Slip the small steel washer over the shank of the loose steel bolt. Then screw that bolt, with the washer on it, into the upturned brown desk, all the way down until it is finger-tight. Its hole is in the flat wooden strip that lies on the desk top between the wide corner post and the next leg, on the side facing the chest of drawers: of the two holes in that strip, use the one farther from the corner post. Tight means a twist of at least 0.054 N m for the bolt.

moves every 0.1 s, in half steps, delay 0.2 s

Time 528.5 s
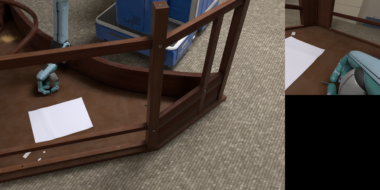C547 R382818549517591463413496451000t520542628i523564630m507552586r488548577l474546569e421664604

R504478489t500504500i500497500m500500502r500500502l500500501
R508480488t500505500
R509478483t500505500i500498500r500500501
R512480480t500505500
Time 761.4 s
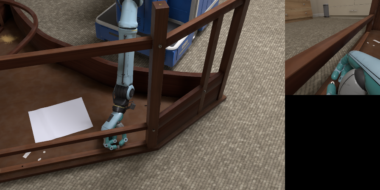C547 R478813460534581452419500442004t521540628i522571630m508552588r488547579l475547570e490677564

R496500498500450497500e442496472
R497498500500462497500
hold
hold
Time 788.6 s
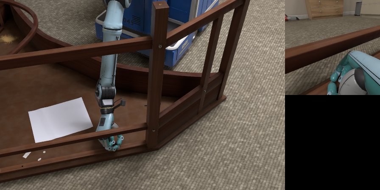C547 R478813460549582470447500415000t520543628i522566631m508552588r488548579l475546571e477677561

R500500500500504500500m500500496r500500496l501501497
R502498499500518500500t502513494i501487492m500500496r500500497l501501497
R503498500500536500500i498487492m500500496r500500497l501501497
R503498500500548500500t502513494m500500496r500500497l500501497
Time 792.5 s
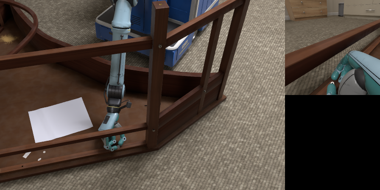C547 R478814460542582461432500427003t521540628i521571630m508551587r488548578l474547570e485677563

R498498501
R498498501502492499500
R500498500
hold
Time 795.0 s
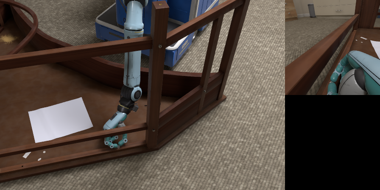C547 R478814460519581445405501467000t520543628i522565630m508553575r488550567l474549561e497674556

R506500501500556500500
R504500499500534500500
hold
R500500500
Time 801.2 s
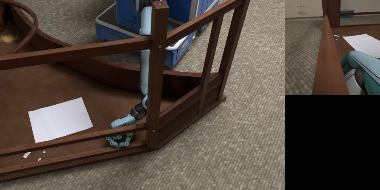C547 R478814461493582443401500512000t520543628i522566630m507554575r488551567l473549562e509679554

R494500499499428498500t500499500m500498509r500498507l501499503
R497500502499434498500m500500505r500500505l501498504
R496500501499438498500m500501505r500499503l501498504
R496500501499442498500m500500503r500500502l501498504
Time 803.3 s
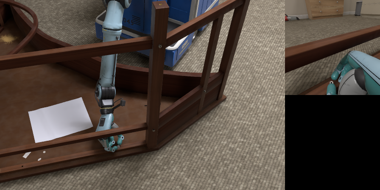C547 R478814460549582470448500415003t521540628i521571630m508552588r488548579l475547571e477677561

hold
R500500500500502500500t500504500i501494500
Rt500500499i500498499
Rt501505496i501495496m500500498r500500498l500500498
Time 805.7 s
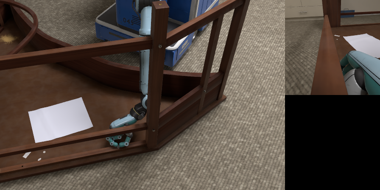C547 R478814461493582443401501512000t520544628i522565630m508553575r488551567l474550560e509679554

hold
Rt501505498i500496498
Rt500502499i500498499
Rt500499500i501500500
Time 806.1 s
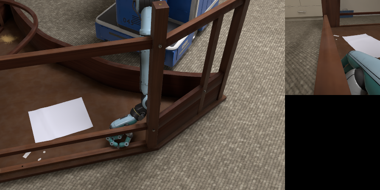C547 R478814461493582443401500513000t521543628i522565630m508553575r488551566l474550560e509680554

R500500500500498500500i500501500
R500500500498496501500t500499500
R496498498498478501500t500498500i500502500m500500501r500500501l500500501
R495498497500454500500t500497500i499505500m500499506r500499502l500499502
R493498498500434500500t500498500m500499507r500497507l501497506e443466512
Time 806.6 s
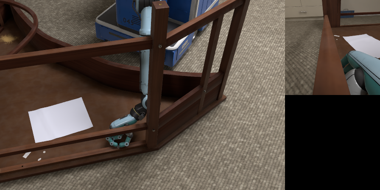C547 R478814461493582443401500512000t521542628i522566630m508553575r488552566l474550560e509679554

R494500499500428497500m500500507r500498505l501498504e436478528
R497502502500432497500m500500507r500498507l501499506
R496500501500438497500t500501500m500499506r500499506l501499505
R496500501499442498500
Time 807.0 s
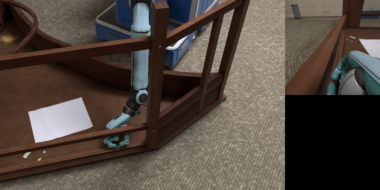C547 R478814460513582444403500477004t521540628i521571630m508552583r488549572l474547565e502675555

R494500499499442498500l500500502
R494500499499444498500r500500501e445518537
R493500498500446500500e446510515
R495500497500448500500e443498489
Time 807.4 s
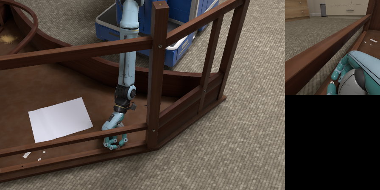C547 R478814460532582452416500445002t521541628i521571630m508551588r488548578l475546570e492676562

R496498495499448498500m499501501e443494477
R496500498500450497500
R497498500500460497500
R498500501
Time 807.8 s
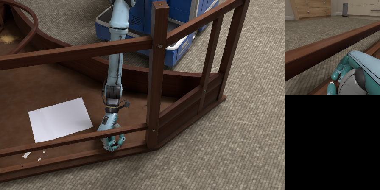C547 R478814460544582463437499423002t521541628i521571630m507552588r489548578l474547571e483677562

hold
hold
hold
hold
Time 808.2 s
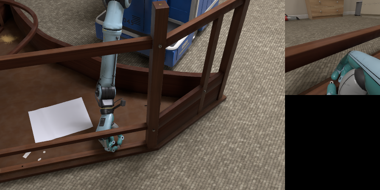C547 R478814460549582470448500415003t521541628i521571630m507552588r489548578l474547571e477677560

Rt500502500i500497500
Rt500505500i501495500
R500498500500502500500i501494500
Rt500504500i501494500
Rt500499499i500494499
R500500500500502500500t500502498i500497498
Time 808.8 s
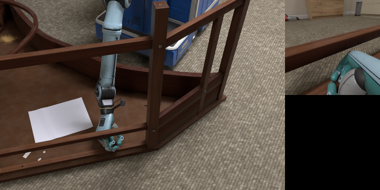C547 R478814460549582470448500415000t521544629i522567630m507552588r489548578l474547571e477677560

Rt501508495i501494495m500500497r500500497l501500498
R501500502500504500500t502513493i502490493m500500496r500500496l501500497
R501500502500518500500t502509495i502492495
R501500502500536500500t501506497i501495497m500500496r500500497l501501497
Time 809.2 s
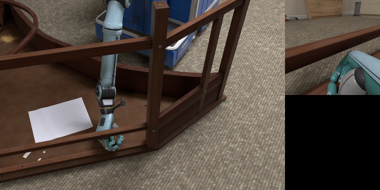C547 R478814460549582469446500416000t520544628i522566630m507552588r489548578l475547570e478677560

R502500503500548500500i501494497m500500496r500500497l501501497
R502498503500554500500t501508496i501493495m500500496r500500497e557492503
R505500503501554502500t502510495i502492495m500500496r500501497l500500497e557488488
R505500503501556502500t502511495i502491494m500500496r499501497
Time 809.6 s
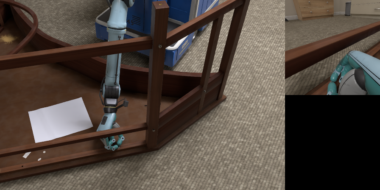C547 R478814460544581462434500425000t520544628i522565630m507552582r489548573l475548566e482676562

R504500502501560502500t502512494i502489493m500500497r499501497l500500497
R506500501501562502500t502513494m500501497r499501497l500501498
R506500501501566502500t502513493
R506500501501570502500m500501498r500502498l500501499
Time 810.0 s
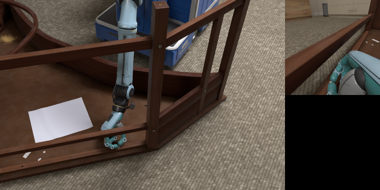C547 R478814460530581450413501450000t520544628i522566630m507552577r488548569l475548563e491674560

R506500501501572502500l500501499
R506500501501570502500
R506500501501558502500
R504500499501536502500
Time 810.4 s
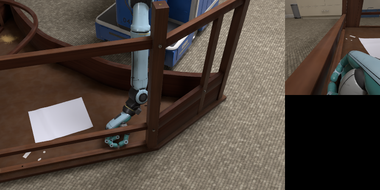C547 R478814460508581443401501487000t520544628i522565630m507553575r488550567l474549561e503675554

hold
R500500500
R500500500500502500500
hold
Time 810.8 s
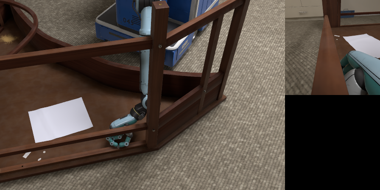C547 R478814461493582443401500512000t520544628i522565630m507553575r488550567l474550561e509679554

Rt502510495i502492495r500501499
Rt501506497i501495497
Rt500502499i500498499
Rt500499500i499500500r500499500
R497500500500498500500i500501500
R497500500500494500500t500499500
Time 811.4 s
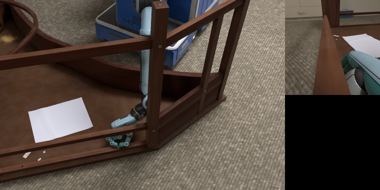C547 R478814461492582443401500513000t520544628i522566630m507553575r488551566l474550561e509680554

R496498498500476500500t500498500i500503500m500500501r500500501l500499501
R496498498500452500500t500496500i499505500m500499503r500499502l500499502e463468502
R493498498500432500500t500497500m500499506r500500504e443468515
R494500499502428499500t500499500m500500507r500499504l501498506
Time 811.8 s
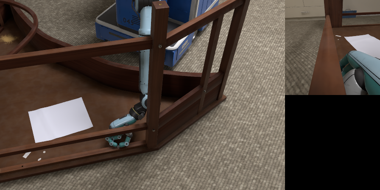C547 R478814460496582442400500506001t520542628i522568630m507553575r488550567l474549561e508679554

R496500501502432499500t500501500r500499507l501499504
R497500500500438497500m500501504
R494500499499440498500r500499505l500500502
R494500499499442498500m500500503
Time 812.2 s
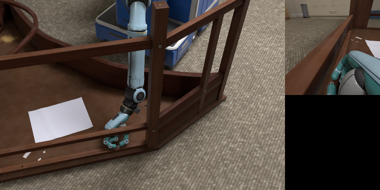C547 R478814460519582446406500467004t520540628i521572630m507553582r489548574l474547566e499674556

R493500498499444498500m500500503r499500503l500500502
R495500497499446498500l500500502e445514521
R495498497499448498500m500500502r500500501e445504498
R498498497499448498500l501500502
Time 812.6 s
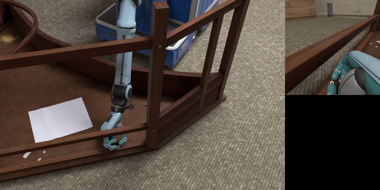C547 R478814460536582455422500438004t521541628i521572630m508553586r488548578l474547568e489676563

R496498498499450498500m500499502
R497500500502464499500l501499501
R498500501502480499500
R500498500
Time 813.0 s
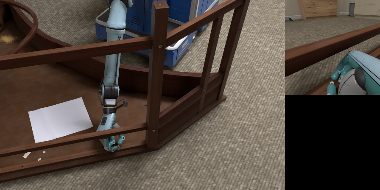C547 R478814460547582467443500418003t521541628i521572630m508552588r488548579l475547571e480677562

hold
hold
hold
Rt500503500i500496500
Rt500505500i501494500
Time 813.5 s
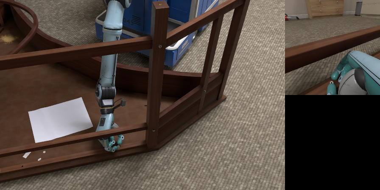C547 R478814460549582470448500415003t521541628i521572630m508552588r488548579l475546571e478677561

R500500500500502500500
Rt500504500i501494500
Rt500499499i500499499
Rt501504497i501495497m500500499r500500499l500501499
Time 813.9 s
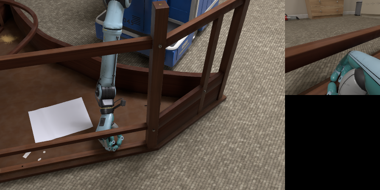C547 R478814460549582470447501415000t521544629i522566630m508552588r488548579l475546571e478677561

R500500500500502500500t502509494i502491494m500500496r500500496l500500497
R500500500500504500500t502512493i502488493l501500497
R500500500500520500500m500500496r500500496l501501497
R501500502500536500500t502513493m500500496r500500497l501501497
R502498503500548500500m500500496r500500497l500501497
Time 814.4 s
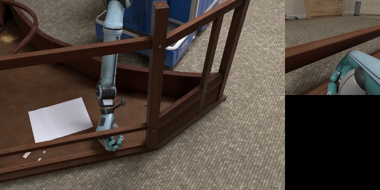C547 R478814460548582470446500416000t521544628i522566630m508552585r489548575l475546568e478677561

R505498503500550500500m500500496r500500497l500500497e554498510
R504500502500550500500m500500496r500501497l500500497e552490494
R504500502498552501500m500500496r500501497l500501497
R504500502500558503500
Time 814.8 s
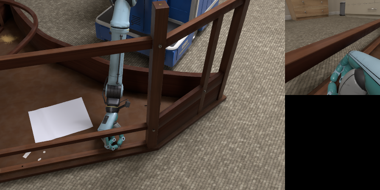C547 R478814460541582459428501430000t520544628i522565630m508552580r489548572l475548564e485677564

R504500502501562502500m500501498r499501498
R506500501501566502500r499501498l500501499
R506500501501570502500
R506500501501572502500m500501499r500502499l500501499
